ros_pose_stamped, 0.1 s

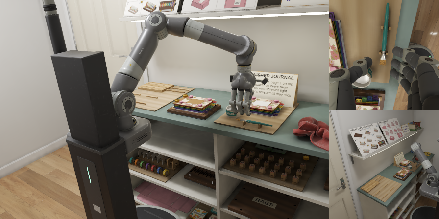R 442 -406 911, 0 0 -100, -100 -2 0, 44, tips 0 -40 176, 30 27 178, 0 27 178, -30 28 179. Base. Camera -722 -909 1435, 71 60 -37, 61 -79 -11
pose: {position: {x: 0.4419, y: -0.4064, z: 0.9109}, orientation: {x: 0.715, y: -0.699, z: -0.002, w: 0.001}}
gripper: {position: 0.0438}
thumb: {thumb_x: 0.0000, thumb_y: -0.0403, thumb_z: 0.1762}
index: {index_x: 0.0303, index_y: 0.0273, index_z: 0.1784}
middle: {middle_x: 0.0000, middle_y: 0.0268, middle_z: 0.1784}
ring: {ring_x: -0.0303, ring_y: 0.0276, ring_z: 0.1785}
base: {forward: 0.0000, left: 0.0000, turn_left: 0.000}

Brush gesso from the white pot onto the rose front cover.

pose: {position: {x: 0.4425, y: -0.4440, z: 0.9098}, orientation: {x: 0.706, y: -0.708, z: 0.002, w: 0.000}}
gripper: {position: 0.0294}
thumb: {thumb_x: 0.0000, thumb_y: -0.0273, thumb_z: 0.1762}
index: {index_x: 0.0303, index_y: 0.0245, index_z: 0.1785}
middle: {middle_x: 0.0000, middle_y: 0.0240, middle_z: 0.1784}
ring: {ring_x: -0.0303, ring_y: 0.0250, ring_z: 0.1786}
